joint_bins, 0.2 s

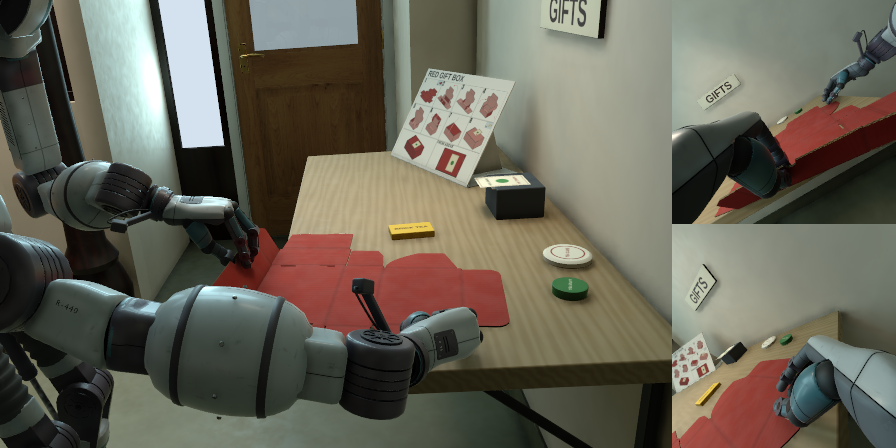R joints 42 23 -16 50 103 -59 -18, 794 -212 34, -11 90 -42, 99 13 1, 11, tips 22 42 153, 29 73 155, 6 74 154. L joints -1 18 -40 125 -42 -60 53, 469 12 57, 46 1 -89, -89 -1 -46, 0, tips 19 -48 153, 27 -64 154, 7 -67 154. Torso joints 552. Base. Camera 699 -1012 517, -4 93 -36, 100 2 -7

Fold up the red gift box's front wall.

133 128 129 119 129 123 123 24 128 128 128 128 128 128 128 128 128 127 122 128 128 121 123 129 0 128 128 128 128 128 128 128 128 128 128 128 128 128
